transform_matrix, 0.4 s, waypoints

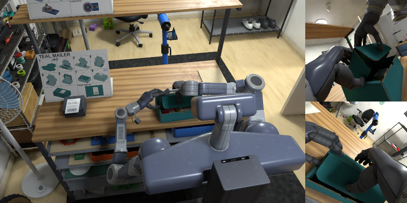R 512 21 1023, 18 2 -98, 98 2 18, 74, tips 16 1 124, 21 89 126, 4 90 125, -13 90 121, -28 92 108. L 525 109 986, 24 -82 -52, -32 44 -84, 61, tips 16 -15 124, 21 -95 125, 4 -88 125, -12 -85 121, -26 -83 111. Base. Camera -402 283 1926, 70 -10 -71, -16 -99 -2
right matrix: -0.021 0.984 0.178 0.512 1.000 0.018 0.019 0.021 0.016 0.178 -0.984 1.023; gripper: 0.074; thumb: 0.016 0.001 0.124; index: 0.021 0.089 0.126; middle: 0.004 0.090 0.125; ring: -0.013 0.090 0.121; little: -0.028 0.092 0.108
left matrix: -0.916 -0.320 0.242 0.525 -0.369 0.437 -0.820 0.109 0.156 -0.841 -0.518 0.986; gripper: 0.061; thumb: 0.016 -0.015 0.124; index: 0.021 -0.095 0.125; middle: 0.004 -0.088 0.125; ring: -0.012 -0.085 0.121; little: -0.026 -0.083 0.111
base: 0.000 0.000 0.000

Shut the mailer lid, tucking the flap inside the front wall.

right matrix: -0.020 0.996 0.084 0.524 1.000 0.019 0.012 0.021 0.010 0.084 -0.996 1.005; gripper: 0.058; thumb: 0.015 0.006 0.125; little: -0.027 0.092 0.108
left matrix: -0.917 -0.319 0.239 0.526 -0.367 0.441 -0.819 0.108 0.156 -0.838 -0.522 0.981; gripper: 0.068; thumb: 0.015 -0.007 0.124; index: 0.021 -0.091 0.125; middle: 0.004 -0.087 0.125; ring: -0.012 -0.084 0.121; little: -0.027 -0.087 0.110
base: 0.001 0.000 0.000
